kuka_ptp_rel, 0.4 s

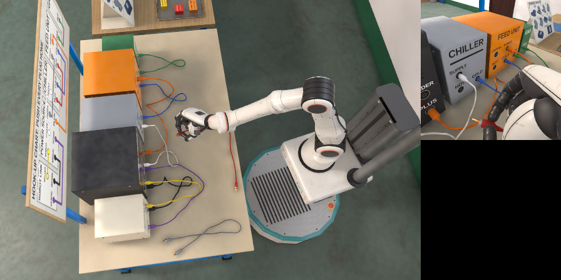R joints 28 18 124 65 -15 -2, 608 -303 158, 48 11 -87, 21 -98 -1, 0, tips 24 51 155, 26 80 157, 9 64 89, -15 61 79, -31 60 72. Torso joints 584. Base. Camera 733 342 1683, -15 -35 -93, -94 33 3

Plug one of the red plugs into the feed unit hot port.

PTP_REL {A1 0.78, A2 6.62, A3 -11.87, A4 33.07, A5 -8.98, A6 -20.09}
